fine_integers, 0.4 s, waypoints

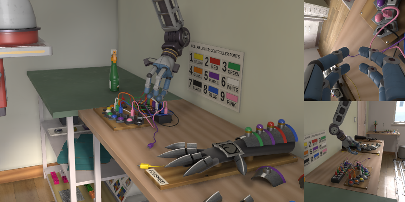R 603 18 129, -56 -40 -73, 52 51 -68, 16, tips 18 -16 146, 18 16 146, -18 17 147, -18 -17 147. Base. Camera 81 -1144 451, 39 88 -26, 92 -40 1
60298,1816,12876,-10645,-23861,8949,1623,1842,-1631,14640,1842,1592,14642,-1842,1658,14668,-1842,-1675,14670,0,0,0

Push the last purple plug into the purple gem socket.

58221,-2824,12173,-3807,-23874,8133,1633,1842,-1602,14709,1842,1611,14663,-1842,1680,14684,-1842,-1703,14684,0,-17,1
